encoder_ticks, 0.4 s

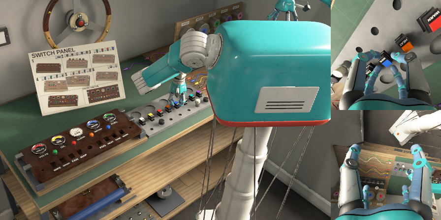R joints 80 47 -46 111 99 -113 -8, 387 -160 474, 0 0 -100, 0 100 0, 126, tips 0 -73 123, 72 0 123, 0 72 123, -72 0 123. L joints 28 35 -47 85 44 -81 -13, 413 257 43, 0 0 -100, -58 82 0, 35, tips 0 24 123, 24 0 123, 0 -24 123, -24 0 123. Torso joints 679. Base. Camera -996 509 1111, 78 -11 -62, -9 -99 6
2953,2581,1527,3315,3176,767,1955,126,0,-73,123,72,0,123,0,72,123,-72,0,123,2362,2442,1510,3014,2552,1128,1897,35,0,24,123,24,0,123,0,-24,123,-24,0,123,679,0,0,2048

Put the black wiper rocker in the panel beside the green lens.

2953,2581,1527,3315,3176,767,1955,126,0,-73,123,72,0,123,0,72,123,-72,0,123,2364,2438,1505,3008,2544,1128,1899,32,0,21,123,22,0,123,0,-22,123,-22,0,123,679,0,0,2048
